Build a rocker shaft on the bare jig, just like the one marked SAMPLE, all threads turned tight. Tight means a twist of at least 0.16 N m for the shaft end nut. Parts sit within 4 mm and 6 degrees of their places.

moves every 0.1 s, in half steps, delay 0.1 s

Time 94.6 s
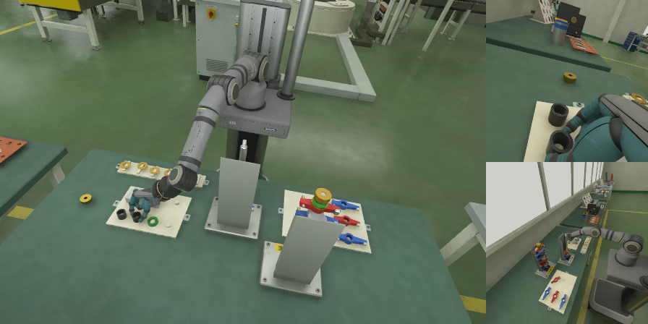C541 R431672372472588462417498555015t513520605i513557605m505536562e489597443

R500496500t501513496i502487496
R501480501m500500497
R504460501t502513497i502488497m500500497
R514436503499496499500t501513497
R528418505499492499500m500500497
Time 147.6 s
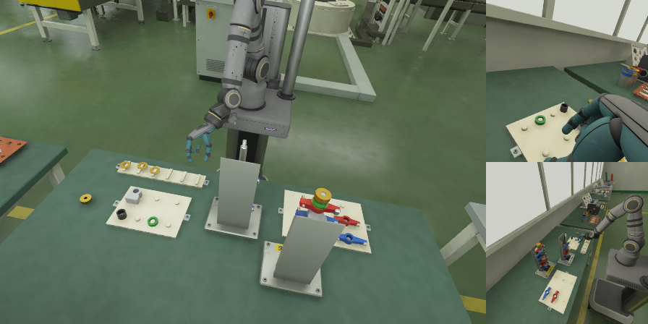C541 R472639406507585447403493475022t513516604i512563606m505536562e503537483

R411558561504552496500
R411558558506552497500
R409558560506552497500e453532466
R411558558506552497500e450536468
R412558560506552497500
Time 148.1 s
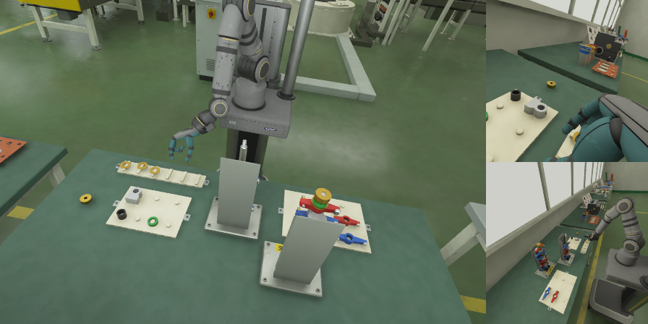C541 R455650418492586450400496509022t513516604i512563606m505536562e496542476

R413558558504552496500
R415556557504550496500
R423548551504544496500
R437540542506536497500
R457526528504526499500
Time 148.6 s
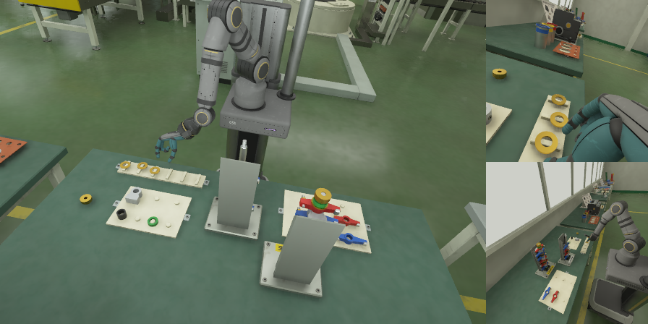C541 R440660428480588456407498538022t513516604i512563606m505536562e486550471

R476516516
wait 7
R501500499
hold
hold
R491508486t500497500i501503500
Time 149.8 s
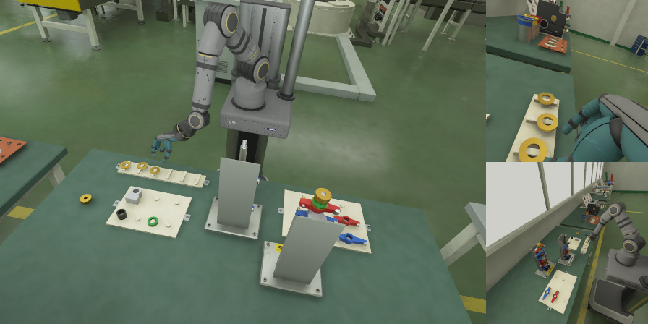C541 R434663431476589460412498548022t513516604i512563606m505536562e484553469

R484518473t500495500i501505500
R478532465497498500500i500504500
R478542465
R484546473
R491544483
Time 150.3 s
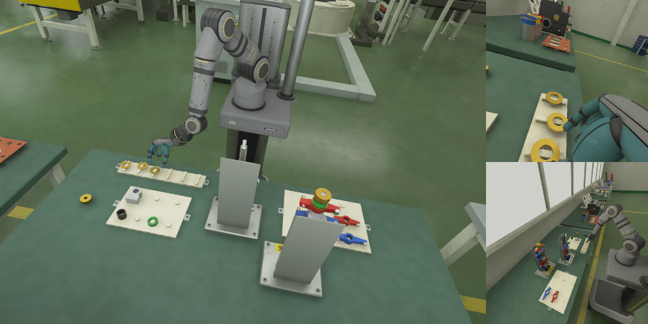C541 R432667427476588460412498547028t513511604i513568606m505536562e481557466

R496532493
hold
R499508499
hold
hold
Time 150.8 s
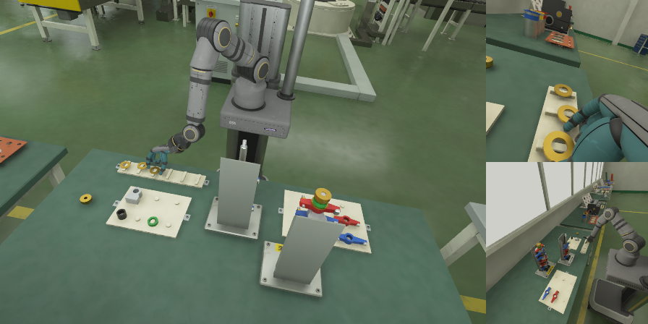C541 R431673425476588459412498547029t513511604i513568606m505536562e479562463

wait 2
R501500501t500504500i500497500
R500500503t500506500i500495500
Rt500506500i500495500
Rt500505500i500495500
Ri500495499
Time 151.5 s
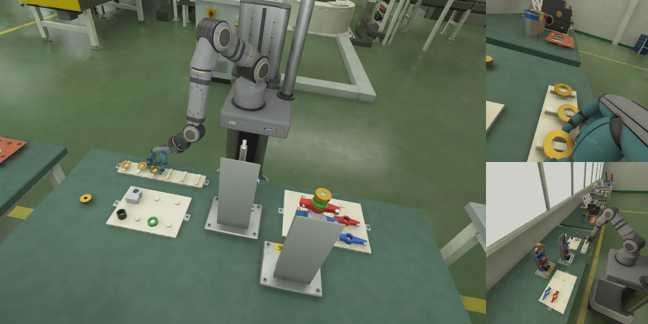C541 R431673425476588459412498547023t513515605i513564606m505536562e479562463

Rt500503499i501495499m500500498
Rt500505499i501495499
Rm500500497
hold
Rm500500498
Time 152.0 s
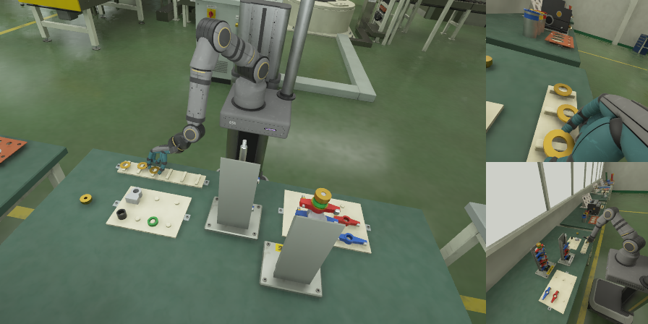C541 R431673425476588459412498547020t513516604i513561605m505536560e479562463

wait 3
R500496500
R501480499
R506460497
R521440487500496500500
R539426477500492500500
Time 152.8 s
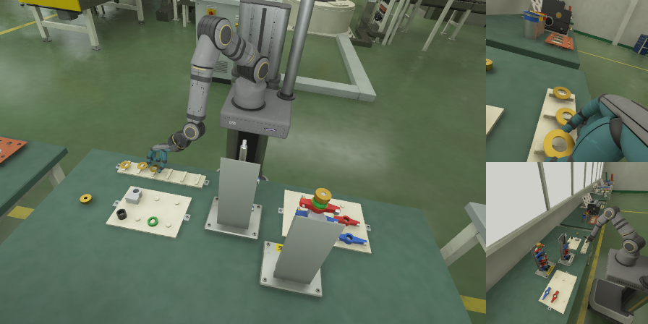C541 R431671425476588459412498547020t513516604i513561605m505536558e480560464

R562414465500488500500
R577402455500486500500
R588396449500484500500
R594392446500482500500
R595392447501480499500
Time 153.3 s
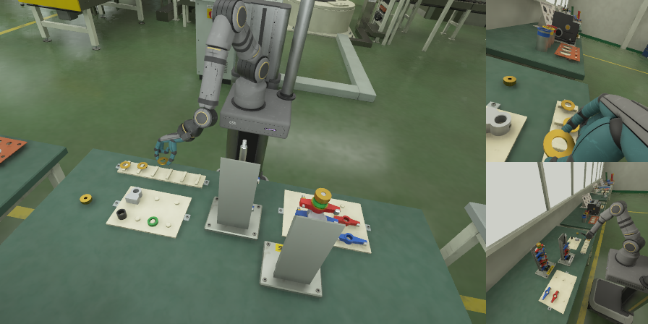C541 R443653418480588457408498540020t513516604i513561605m505536558e489549469

R594392446500480500500
R594392446501480499500
R595392444500482500500t502505500m500501499
R595390444500482500500
R595392444500482500500
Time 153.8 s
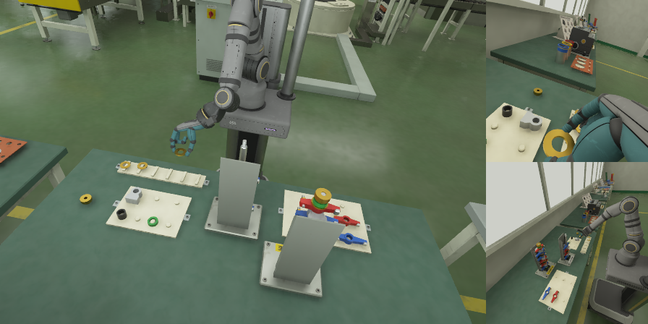C541 R462632408485588455404498528020t513517605i513561605m505537557e501539479

R595390444500480500500
R595392444501480499500
R595390444501480499500
R594390446501480499500t499504499
R594392446500480500500
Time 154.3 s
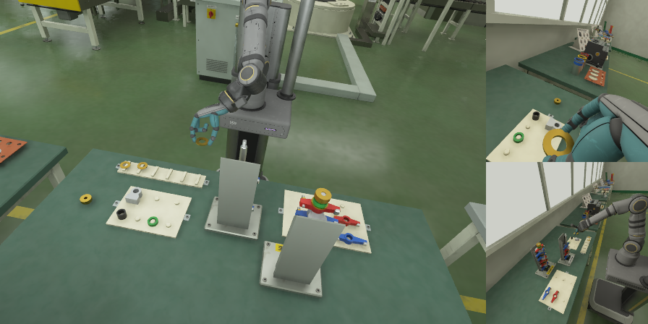C541 R480612397491588454401498516020t514517605i513561605m505537557e509536486

R597394446500480500500
R599408443500480500500
R601430442500480500500
R590468447500482500500
R573502456499484499500
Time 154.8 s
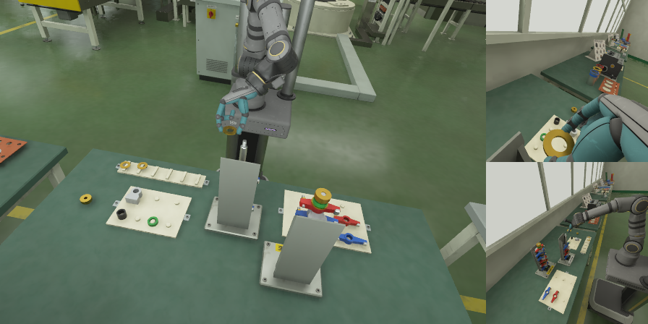C541 R497595388496588453400498504020t513516604i513561605m505537557e512536486

R546516472
hold
hold
hold
hold
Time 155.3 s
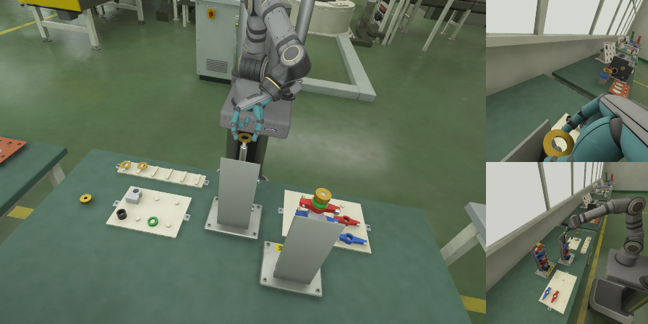C541 R507595382500588453400498497020t513516604i513561605m505537557e511538480

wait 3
R497500500
hold
hold
R497510500
R499522499500502500500
R499530499
R499532499e490506485
R500526500
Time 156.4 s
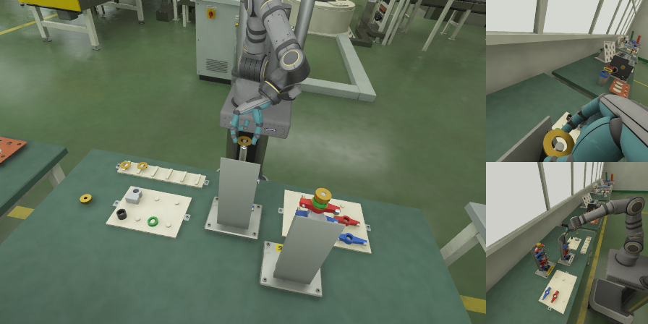C541 R507598382499588452400498498020t513516604i513561605m505537557e511538480

R499520501
R500516500
R499514501
R499510501
R499506507
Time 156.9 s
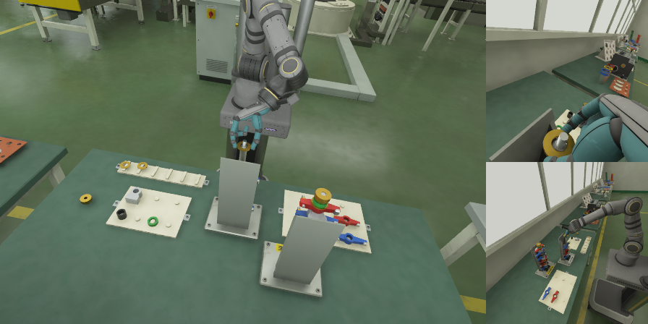C541 R507602382499588452400498498020t513516604i513561605m505537557e510539478

R499504507
R499506504
R499510499
R497516497
R497532497
